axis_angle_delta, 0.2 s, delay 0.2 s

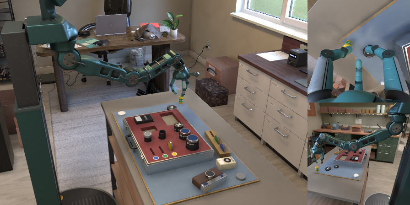R 697 107 99, -1 -1 -100, -89 -45 1, 39, tips 0 -28 152, 24 14 152, -24 14 152. Base. Camera 15 -1437 885, 28 85 -45, 95 -32 -1

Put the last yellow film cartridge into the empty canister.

position: 2.0 3.5 -1.0; rotation: 0.29 -0.10 0.95 1.9; gripper: 3.9; thumb: 0.0 -0.1 0.0; index: 0.0 0.0 0.0; middle: 0.0 0.0 0.0
base: 0.0 0.0 0.0
